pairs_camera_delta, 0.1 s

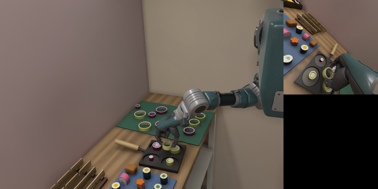R 100 193 938, 7 89 45, -93 -10 34, 22, tips 15 20 124, 15 71 125, 6 44 72, -10 40 65, -22 39 58. Base. Camera 660, -9 -90 -43

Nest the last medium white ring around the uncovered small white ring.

position x=+4 y=+18 z=-28 rotation rx=+0.0 ry=+1.4 rz=+0.7 grip=-3 thumb thumb_x=+0 thumb_y=+2 thumb_z=+0 index index_x=+0 index_y=-2 index_z=+0 middle middle_x=+0 middle_y=+0 middle_z=+1 ring ring_x=+0 ring_y=+0 ring_z=+1 little little_x=+0 little_y=+0 little_z=+1 | base forward=+0 left=+0 turn_left=+0.0
